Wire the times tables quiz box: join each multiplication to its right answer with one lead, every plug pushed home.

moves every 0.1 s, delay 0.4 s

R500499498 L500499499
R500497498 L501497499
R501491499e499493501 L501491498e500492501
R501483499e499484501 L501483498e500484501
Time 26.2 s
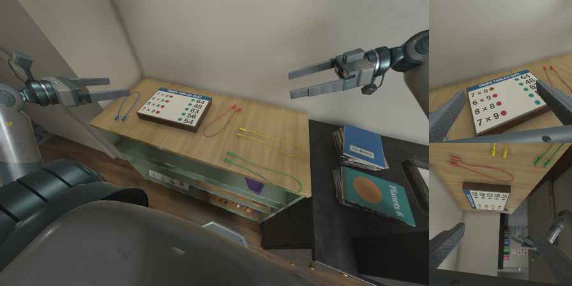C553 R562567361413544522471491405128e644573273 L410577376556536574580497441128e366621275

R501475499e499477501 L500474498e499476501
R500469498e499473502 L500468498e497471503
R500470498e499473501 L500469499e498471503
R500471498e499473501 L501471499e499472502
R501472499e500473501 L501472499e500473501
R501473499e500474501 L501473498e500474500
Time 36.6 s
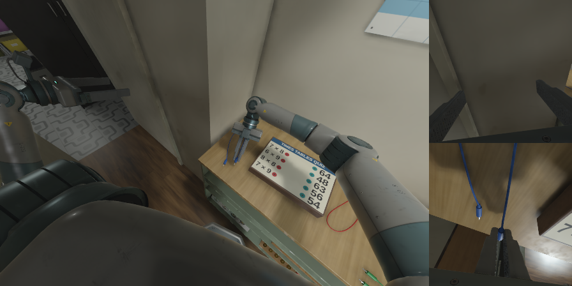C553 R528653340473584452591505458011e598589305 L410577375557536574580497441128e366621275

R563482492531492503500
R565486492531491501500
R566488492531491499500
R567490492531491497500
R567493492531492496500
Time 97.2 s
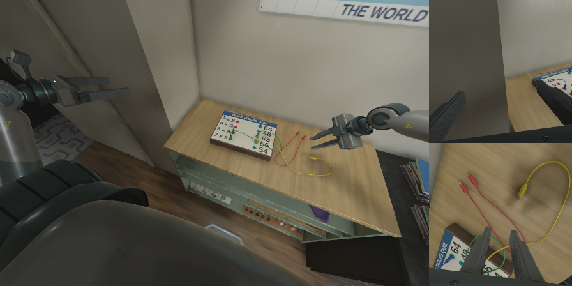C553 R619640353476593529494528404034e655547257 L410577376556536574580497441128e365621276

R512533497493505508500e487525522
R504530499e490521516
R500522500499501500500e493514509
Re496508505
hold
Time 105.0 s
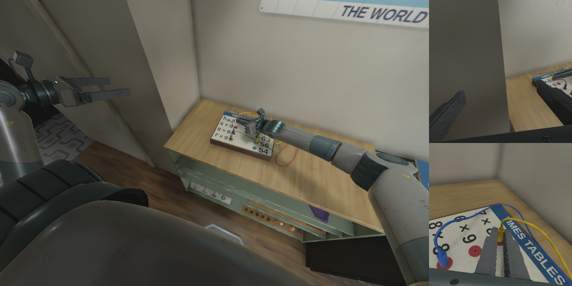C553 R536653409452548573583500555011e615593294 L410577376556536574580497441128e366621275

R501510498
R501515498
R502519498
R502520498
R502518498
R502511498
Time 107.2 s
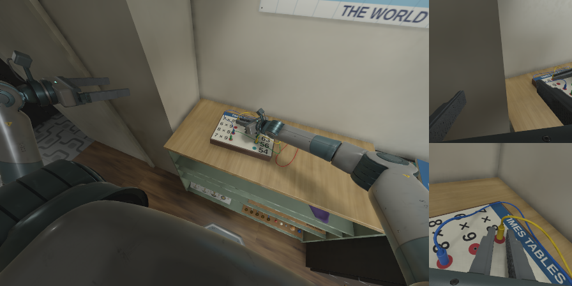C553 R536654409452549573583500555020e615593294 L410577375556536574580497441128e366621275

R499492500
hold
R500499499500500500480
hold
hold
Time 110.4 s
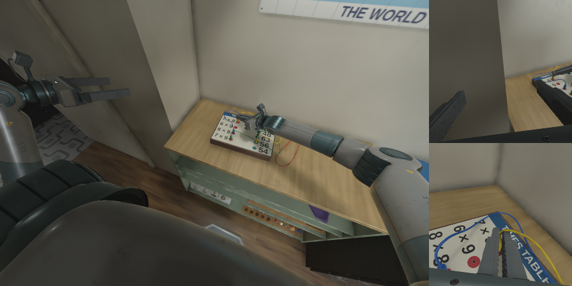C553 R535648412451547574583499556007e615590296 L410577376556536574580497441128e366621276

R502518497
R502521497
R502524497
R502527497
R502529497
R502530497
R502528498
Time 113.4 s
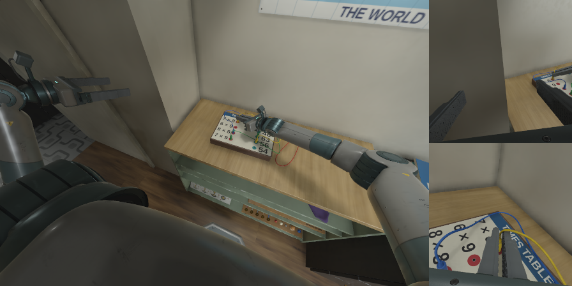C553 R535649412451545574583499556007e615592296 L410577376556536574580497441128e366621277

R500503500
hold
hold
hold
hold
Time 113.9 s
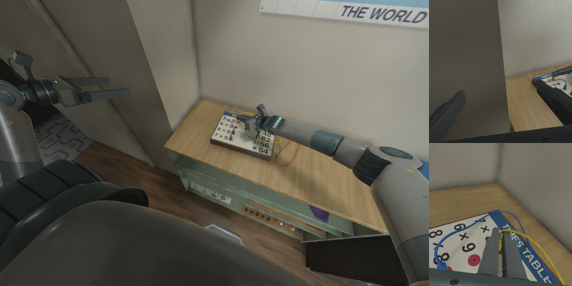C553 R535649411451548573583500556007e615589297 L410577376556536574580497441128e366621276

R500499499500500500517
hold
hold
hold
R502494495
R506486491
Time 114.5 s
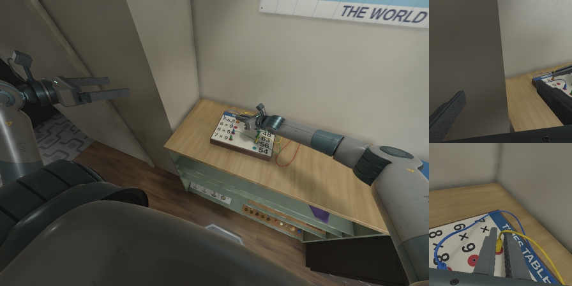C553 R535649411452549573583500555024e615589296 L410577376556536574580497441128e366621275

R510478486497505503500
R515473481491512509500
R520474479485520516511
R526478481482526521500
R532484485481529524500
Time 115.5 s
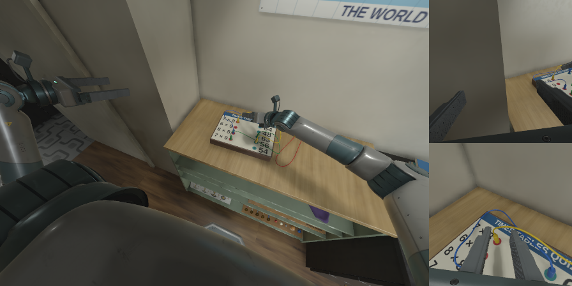C553 R546637402463556575592534520035e624594286 L410577375556536574580497441128e366621275

R536497490488535525500
R536497490489536525500
R536498490491537524500
R535499490492537524500
R535500490493538524500
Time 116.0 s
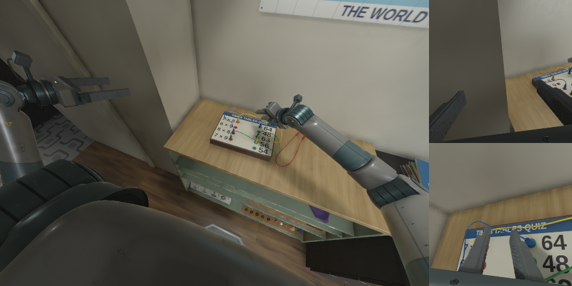C553 R563634399479563574569564465035e626601280 L410577375556536574580497441128e366621275

R536500490495538524500
R536501490497538523500
R536502490498539523500
R536502490499539522500
R536503491500539522500
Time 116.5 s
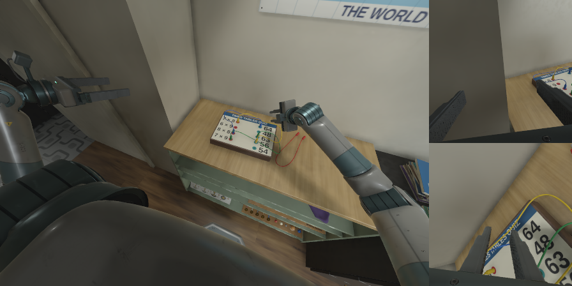C553 R579634395496569572511572432035e623609276 L410577375556536574580497441128e366621275

R536504491502540521500e488513498
R536505491504540521500e498503498
R535505490505540520500e508494498
R535505491507540520500e514488499
R535506491508540520500e515486500
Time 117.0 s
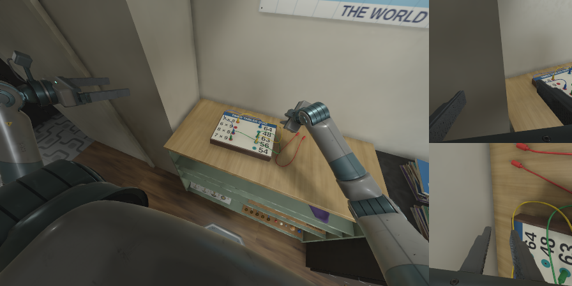C553 R594635392513572568448563442035e618617273 L410577375556536574580497441128e366621275

R535508492510540519500e515485500
R534509492511540518500e512487500
R533511491512540518500e510488501
R533513492514539517500e511485502
R533516493515539516500e513482503
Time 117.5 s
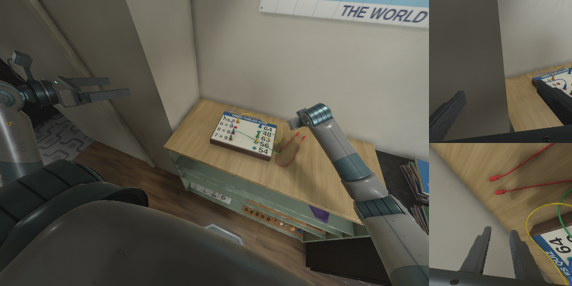C553 R610638388530573561410543493035e621615272 L410577375556536574580497441128e366621275

R532521495515536514500e511482504
R529528497513530512500e507485505
R523531499510521508500e504490504
R516530500e501496503
R508523501502504502500e499499503
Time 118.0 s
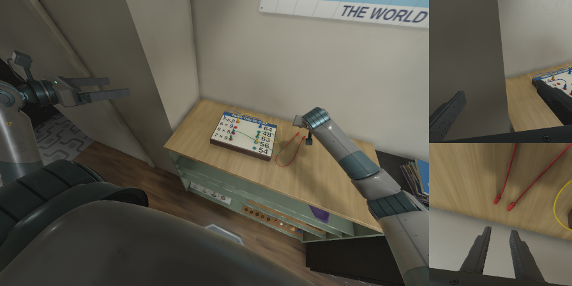C553 R624644385546572553416514553035e627609272 L410577375556536574580497441128e366621275

hold
hold
R500500499
hold
hold
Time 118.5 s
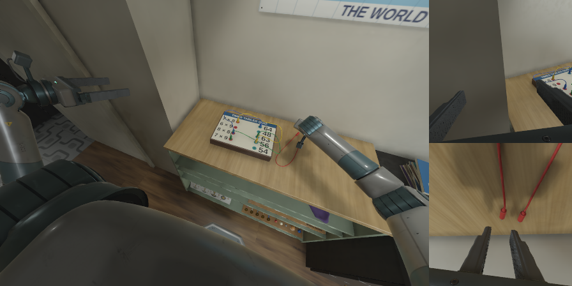C553 R632656386552571549431501572035e629605273 L410577375556536574580497441128e366621275

R502509500
R503518501e496501503
R504524501e496501504
R504523501e496500504
R503518500e497501503
R501512499e497501503
Re499500502
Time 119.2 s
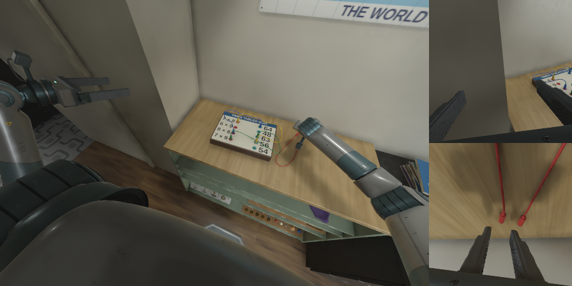C553 R633660386551571548431500572035e628605274 L410577375556536574580497441128e366621275

hold
hold
R501500499500500500466
hold
hold
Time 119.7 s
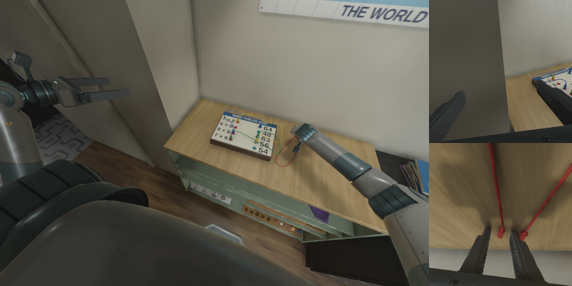C553 R634667387551571549431500572034e627606275 L410577375556536574580497441128e366621275

hold
hold
hold
R500488498e504490503
R499474498500501501500e510479505
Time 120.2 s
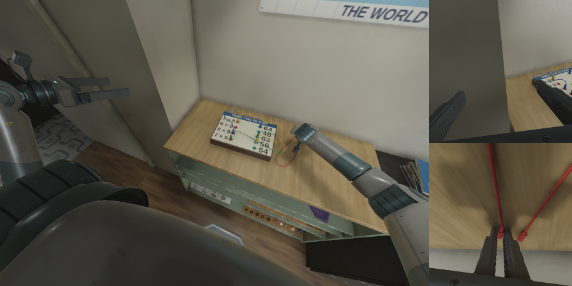C553 R634667387551571549431500572011e627605275 L410577375556536574580497441128e366621275

R493457498502501504500e515474503
R485449495503503510500e516476500
R472448491505506519500e515483495
R462452487507509527500e513489492
R452460485507511534500
R447468483506513537500
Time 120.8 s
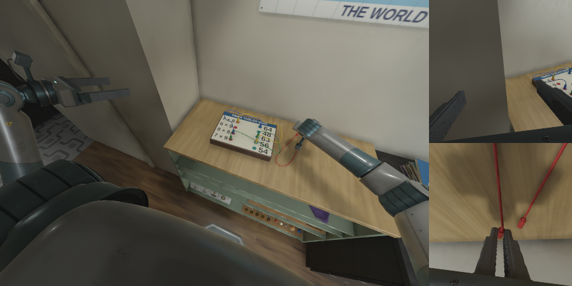C553 R632658386550571549432498573011e630600275 L410577375556536574580497441128e366621275

R443475482504514539500
R441481481502515539500
R440484480499515539500
R439488479497515539500
R438491479494515538500
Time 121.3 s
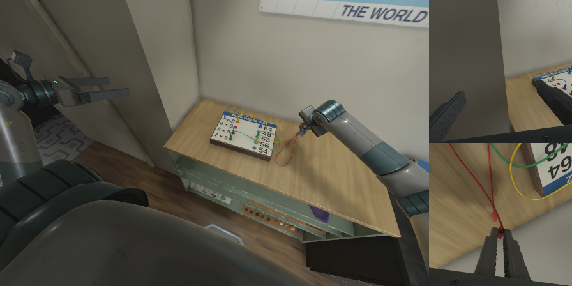C553 R614640381523583551452464580011e636596272 L410577375556536574580497441128e366621275

R439494479492515538500
R440497479489515537500
R441500479487515537500
R443505479484514536500
R445510479482513535500
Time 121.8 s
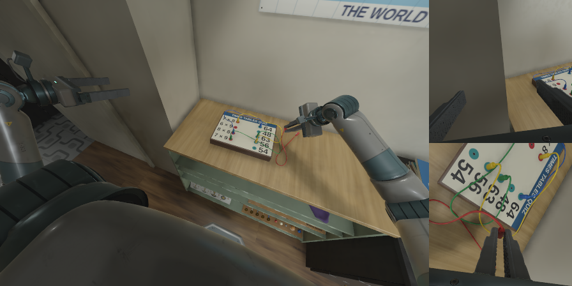C553 R587634372484587547498452588011e633604269 L410577375556536574580497441128e366621275

R453519482483511530500
R463527485486508524500
R477530490491505515500
R489527494
R497518497
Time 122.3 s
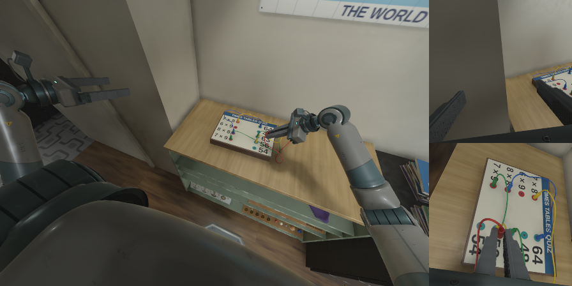C553 R562636364448577536538483591011e624617266 L410577375556536574580497441128e366621275

hold
hold
hold
hold
hold
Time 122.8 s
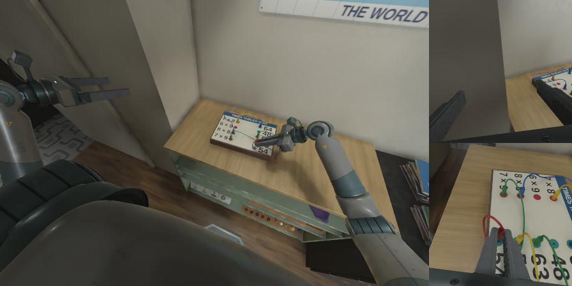C553 R553647360436571531545500589011e617627262 L410577375556536574580497441128e366621275

R500502499
R500505498501500500500
R500508498
R501508498
R501508498
R501509499
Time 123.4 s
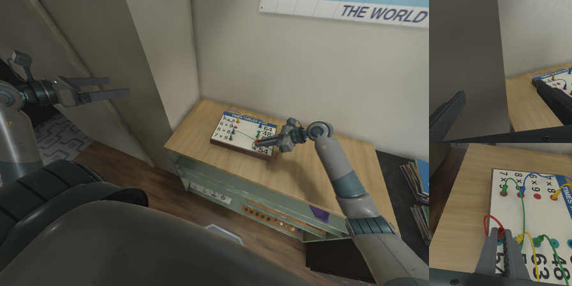C553 R553648361437571532545500589011e617627261 L410577376556536574580497441128e366621275

R500509499
R500510499
R501511499
R501512499
R500514499
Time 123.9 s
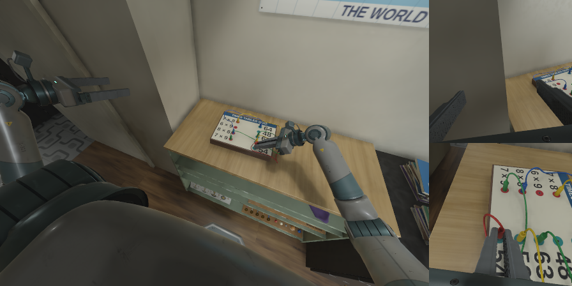C553 R553652360437570532545499589011e616629260 L410577376556536574580497441128e366621275

R500514499
hold
R501513499
R501506499
R501499499
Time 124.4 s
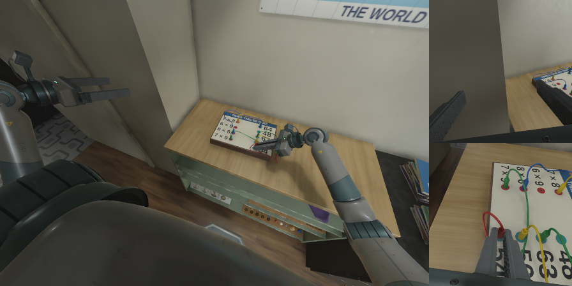C553 R554655361436569532544499590011e616630259 L410577376556536574580497441128e366621276

R501497499
hold
hold
hold
hold
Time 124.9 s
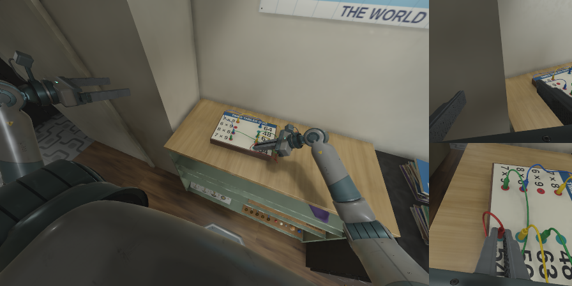C553 R554654361436569533544499590011e616630259 L410577376556536574580497441128e366621276

R501497499501500500512
hold
hold
hold
R501498498
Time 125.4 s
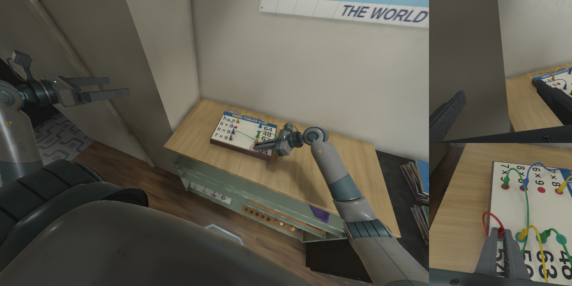C553 R553654360437571532545500589011e616630259 L410577376556536574580497441128e366621275

R505489496
R511478493501500499500
R521468492505497492503
R530464494509493483511
R540468505513490475500
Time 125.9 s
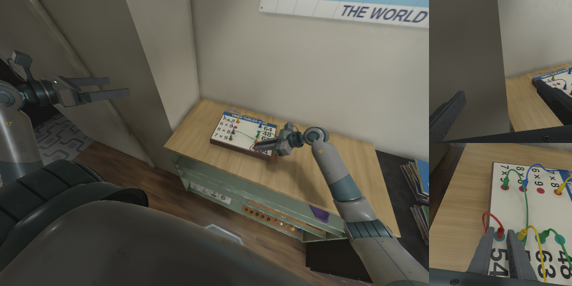C553 R554654360437570532545499590023e616630259 L410577376556536574580497441128e366621275

R547476519515487469500
R552484529514485466500
R553488533512484464500
R553492532510483463500
R552495530508482462500
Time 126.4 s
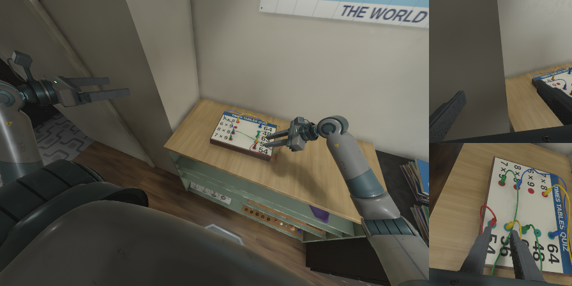C553 R565641360450579536535480591034e624622261 L410577376556536574580497441128e366621275

R552499529505482462500
R551501529503481461500
R550505528500481461500
R549509528498481461500
R548515528495482462500
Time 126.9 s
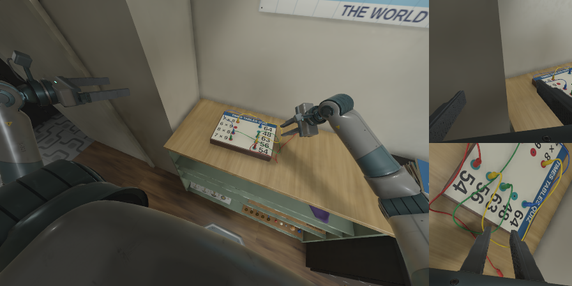C553 R588637374487590542491457590034e630605271 L410577375556536574580497441128e366621275

R547522527493484463500
R539530524492487469500
R531537519494490477500
R521536513496494487500
R512531507
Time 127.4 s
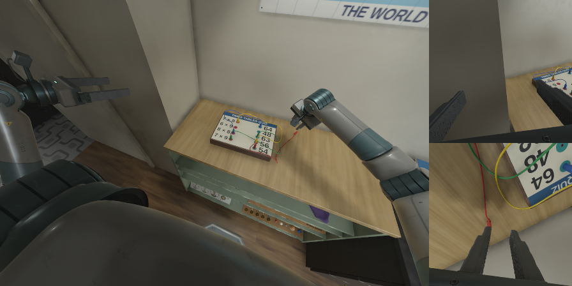C553 R610642387528587542445478581034e629593282 L410577375556536574580497441128e366621275

R505520503
R501510500
hold
hold
hold
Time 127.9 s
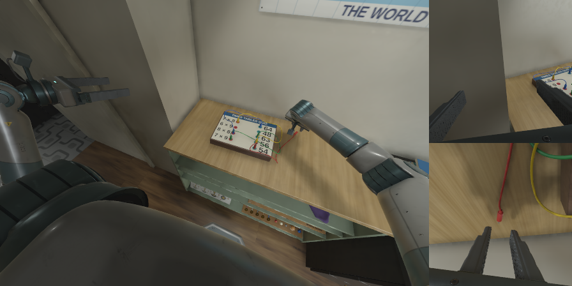C553 R621656395545580539433501575034e621594288 L410577375556536574580497441128e366621275

R503508499
R507517500
R508524501
R508524501
R505518500
R502512499
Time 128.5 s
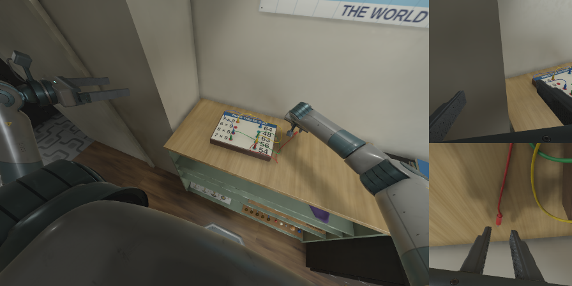C553 R622658395545580540434501575034e621595288 L410577375556536574580497441128e366621275

hold
R500501499
hold
R500500499501500500466
hold
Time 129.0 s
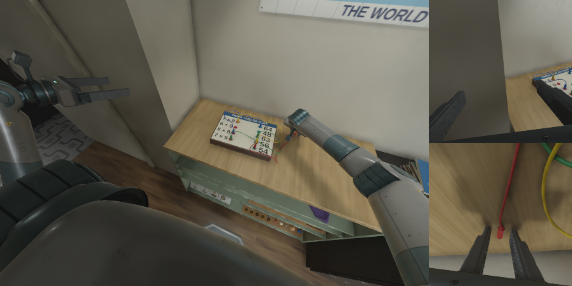C553 R624667395545580539434501575034e618599288 L410577375556536574580497441128e366621275

hold
hold
hold
hold
R501487498
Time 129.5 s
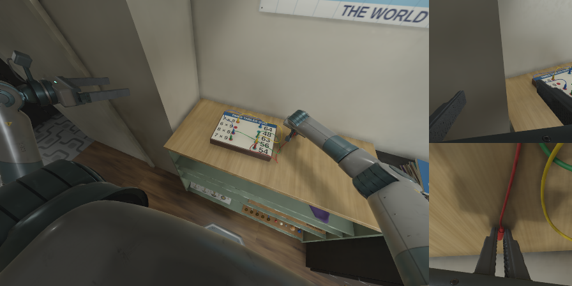C553 R624668396545580540433500575011e618599288 L410577375556536574580497441128e366621275

R499474498500501501500
R492456500502502505500
R482448500503504510500e511478503
R467448500506507518500
R453453501508510526500
R444462502508513532500
R439469502508514535500
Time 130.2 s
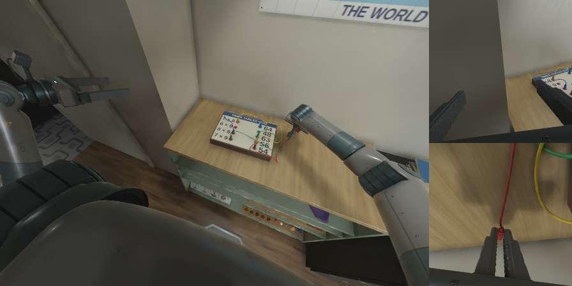C553 R622658395543581541435497576011e620596288 L410577375556536574580497441128e366621275

R435476502506515537500
R433481501504515537500
R432483502501515538500
R432487501498515537500
R431490501496515537500
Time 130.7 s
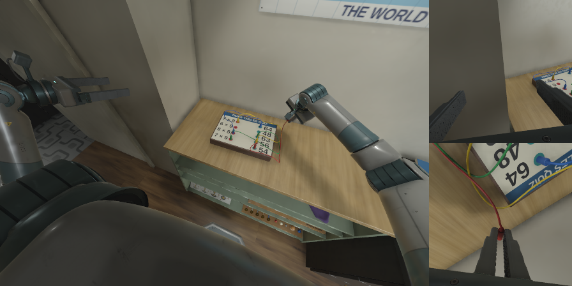C553 R600640397514588545457464583011e622593288 L410577375556536574580497441128e366621275

R431493500494515537500
R432496500491514537500
R433499500489513537500
R434504499487512537500
R437509499485511536500
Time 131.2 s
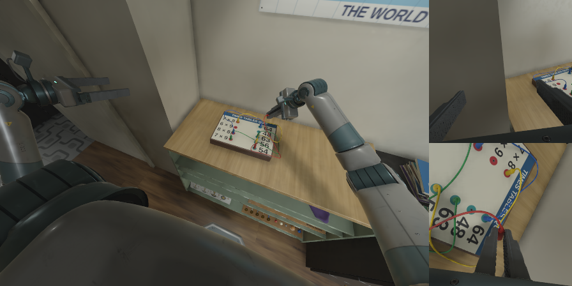C553 R570634398475586545503454589011e614601290 L410577375556536574580497441128e366621275

R446518499486509531500
R457525499488506525500
R473529498492504515500
R487527498
R496518498499501502500
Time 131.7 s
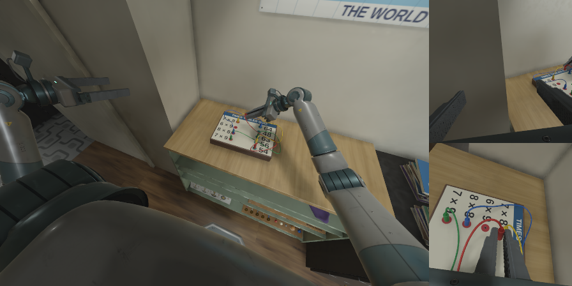C553 R541636398439569538539484591011e600612292 L410577375556536574580497441128e366621275

hold
R501502499
hold
hold
hold
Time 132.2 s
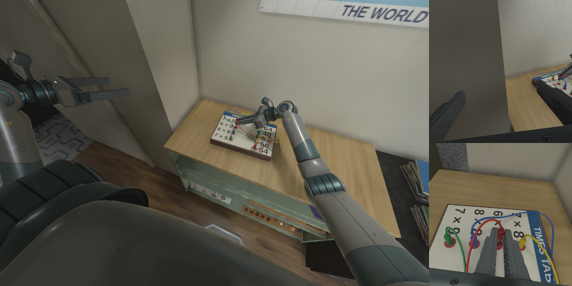C553 R531647398429561535545500589011e590619290 L410577375556536574580497441128e366621275

R501501498501500500500
R501503497502500500500
R501506497
R501507498
R501508499
R500508499
R500505498
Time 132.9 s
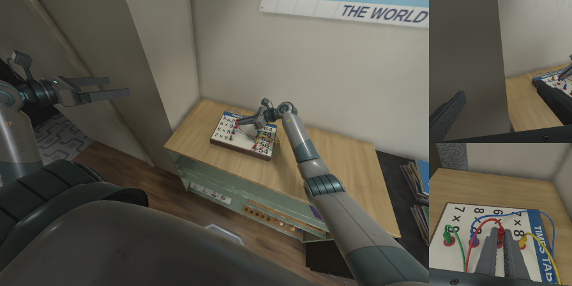C553 R532648398429561536545499589011e590620290 L410577375556536574580497441128e366621275

hold
hold
R501505499
R501509499
R501511499
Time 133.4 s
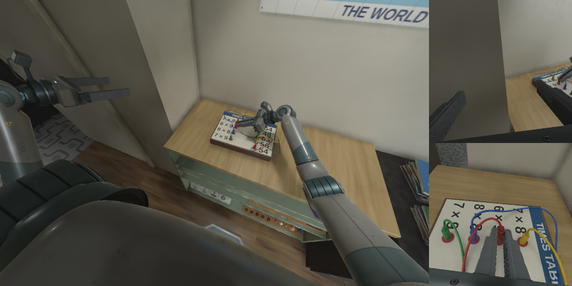C553 R532651398429560537545499589011e590621289 L410577375556536574580497441128e366621275

R501512499
R501515499500500499500
R501516499
R501514499
R501512499
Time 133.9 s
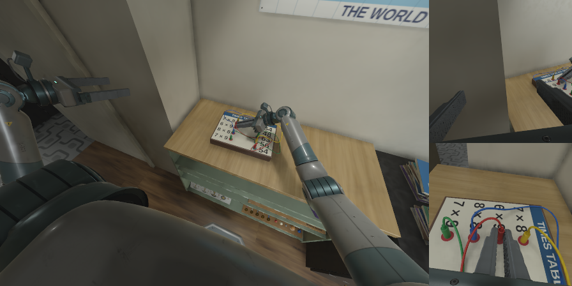C553 R532653398428559537545499589011e589621289 L410577375556536574580497441128e366621275

R501505499
R501498498
R501496498
hold
hold
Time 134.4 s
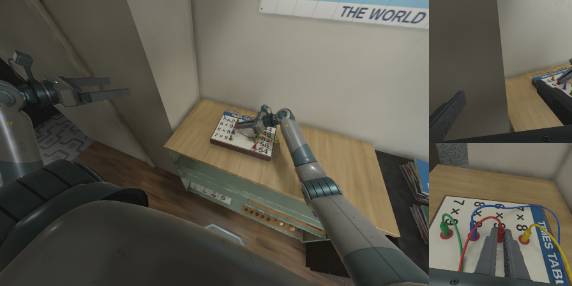C553 R532654399427558537544498590011e589622290 L410577376556536574580497441128e366621276

hold
hold
R500498498
hold
hold
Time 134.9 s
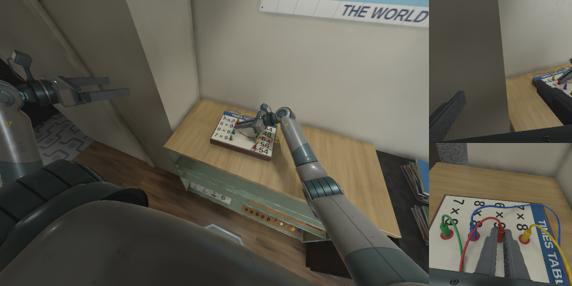C553 R532654397429560536545499589011e590622288 L410577375556536574580497441128e366621275

hold
R501498498500500500512
hold
R501499498
hold
R501499499
R504490497
R509477495
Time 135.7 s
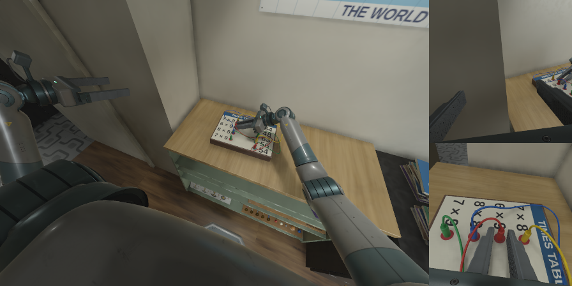C553 R532654397429560537545498589023e590622288 L410577375556536574580497441128e366621275

R515462491503498498503
R520450487507495495511
R521441481513492492500
R521437476517489488500
R520435472519487486500
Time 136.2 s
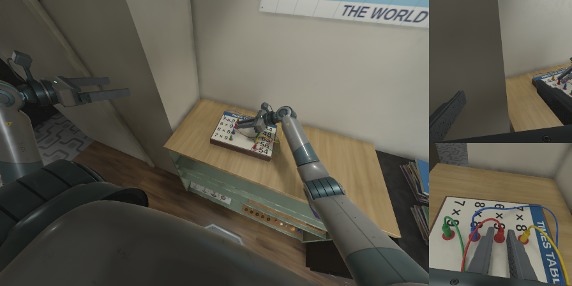C553 R533651397429560537545498589023e591621288 L410577375556536574580497441128e366621275

R519435472520485484500e532480496
R519435472521484483500
R519436472521484482516
R519436472521483481500
R518437471521482480516
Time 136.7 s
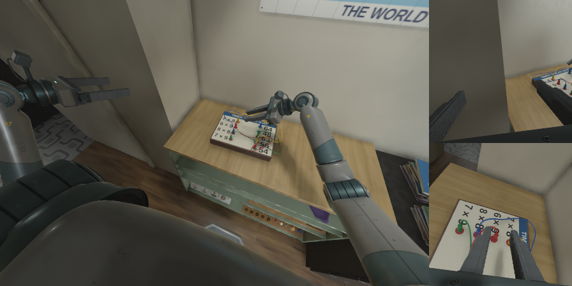C553 R541626389433563540532476591034e605616285 L410577375556536574580497441128e366621275

R518437471521482479500
R518438471521481479517
R517442473520481479500
R515446475518482479516
R512455479515485482500
